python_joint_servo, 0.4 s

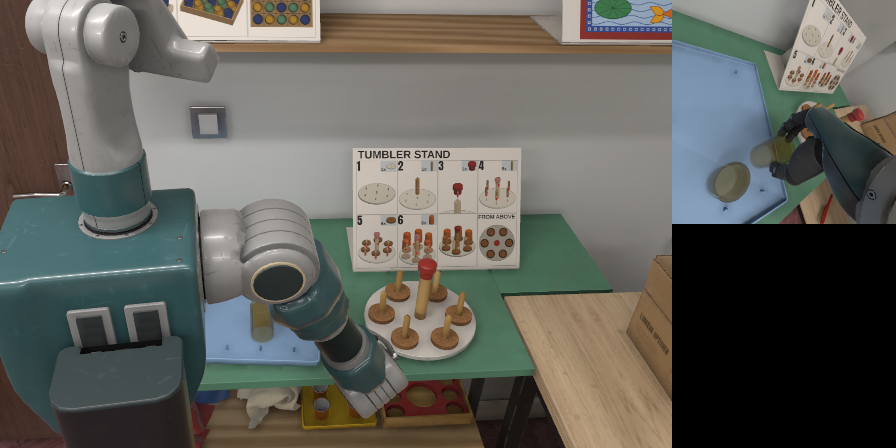R joints 6 27 -19 116 -8 -102 70, 458 -252 1014, -3 -1 -100, 62 -78 -1, 39, tips 15 19 124, 24 74 125, 6 73 125, -10 40 61, -21 40 55. Torso joints 917. Base. Camera -535 -111 1867, 81 -18 -56, -19 -98 4
arm.servo_j([0.111, 0.477, -0.329, 2.020, -0.131, -1.780, 1.215])
arm.gripper.move(0.039)
arm.move_thumb(0.015, 0.019, 0.124)
arm.move_index(0.024, 0.074, 0.125)
arm.move_middle(0.006, 0.073, 0.125)
arm.move_ring(-0.010, 0.040, 0.061)
arm.move_little(-0.021, 0.040, 0.055)
torso.move(0.917)
base.move(0.000, 0.000, 0.000)

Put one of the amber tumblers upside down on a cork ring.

arm.servo_j([0.113, 0.480, -0.323, 2.029, -0.126, -1.789, 1.209])
arm.gripper.move(0.025)
arm.move_thumb(0.016, 0.035, 0.121)
arm.move_index(0.023, 0.065, 0.123)
arm.move_middle(0.006, 0.065, 0.122)
arm.move_ring(-0.010, 0.041, 0.057)
arm.move_little(-0.021, 0.041, 0.053)
